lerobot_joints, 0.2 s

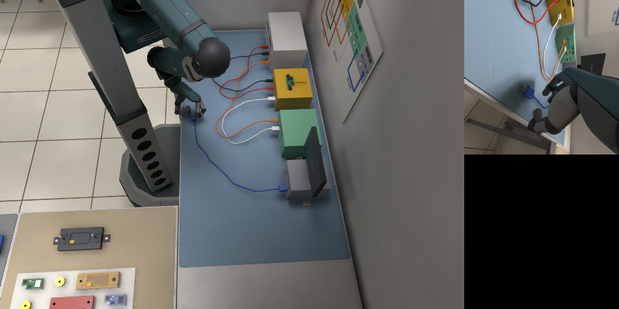R joints 79 98 141 -107 -48, 82 -199 28, -38 -40 -83, 73 -68 0, 20, tips 16 23 107, 17 72 108, 6 44 75. Torso joints 847. Base. Camera -171 -873 1076, 26 39 -88, 85 -53 1
{"j1.pos": 79.4, "j2.pos": 97.9, "j3.pos": 140.5, "j4.pos": -106.6, "j5.pos": -47.7, "grip.pos": 21, "thumb_x.pos": 16.3, "thumb_y.pos": 22.6, "thumb_z.pos": 106.8, "index_x.pos": 16.8, "index_y.pos": 71.6, "index_z.pos": 107.7, "middle_x.pos": 6.4, "middle_y.pos": 43.9, "middle_z.pos": 74.5, "t1.pos": 847.5, "forward.pos": 0.0, "left.pos": 0.0, "turn_left.pos": 0.0}

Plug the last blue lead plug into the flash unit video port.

{"j1.pos": 75.5, "j2.pos": 100.5, "j3.pos": 136.6, "j4.pos": -106.6, "j5.pos": -50.2, "grip.pos": 21, "thumb_x.pos": 16.2, "thumb_y.pos": 22.4, "thumb_z.pos": 106.7, "index_x.pos": 16.2, "index_y.pos": 71.7, "index_z.pos": 107.5, "middle_x.pos": 6.3, "middle_y.pos": 43.9, "middle_z.pos": 74.4, "t1.pos": 847.5, "forward.pos": 0.0, "left.pos": 0.0, "turn_left.pos": 0.0}
